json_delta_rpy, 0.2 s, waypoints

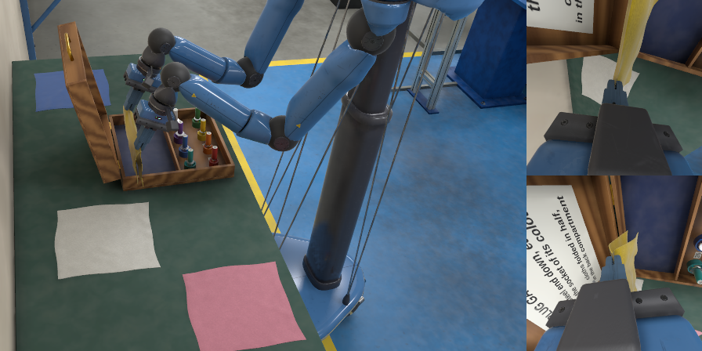R 585 -169 194, 43 -1 -90, -90 2 -43, 3. L 590 23 194, 42 -1 -91, -91 3 -42, 2. Base. Camera 803 1273 1162, -33 -69 -64, -93 34 11

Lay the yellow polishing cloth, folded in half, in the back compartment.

{"right": {"position": {"x": 5.3, "y": -30.0, "z": -2.4}, "rotation": {"roll": -0.2, "pitch": 0.0, "yaw": -0.1}, "grip": 0.05}, "left": {"position": {"x": 5.3, "y": -30.0, "z": -2.4}, "rotation": {"roll": -0.1, "pitch": -0.2, "yaw": 0.0}, "grip": 0.00}, "base": {"forward": 0.0, "left": -0.1, "turn_left": 0.0}}
